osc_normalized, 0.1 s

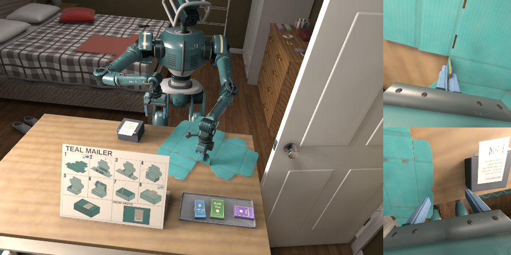R 399 -148 155, 0 0 -100, -17 -99 0, 84. L 604 95 37, -1 0 -100, -89 47 0, 2. Base. Camera 1552 -88 973, -78 9 -61, 7 100 7

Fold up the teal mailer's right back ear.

[0.000, 0.000, 0.000, 0.000, 0.000, 0.000, -0.53, -0.043, -0.059, -0.003, -0.013, -0.004, -0.163, 0.99, 0.000, 0.000, 0.000]
